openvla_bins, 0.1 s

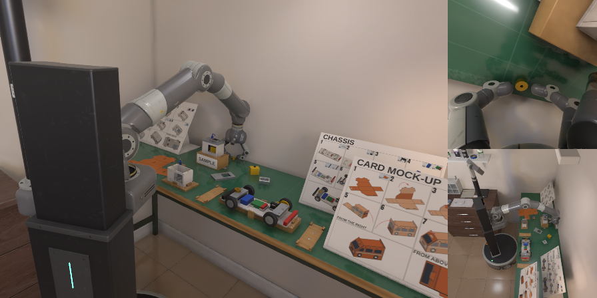R 51 46 1491, -9 86 49, -96 -22 20, 33, tips 0 -29 158, 30 124 157, 0 27 160, -30 124 157. Base. Camera 539, 7 -94 -33

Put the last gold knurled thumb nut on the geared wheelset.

128 128 128 128 128 128 39 128 134 128 128 128 128 128 122 128 128 128 128 128 128 128
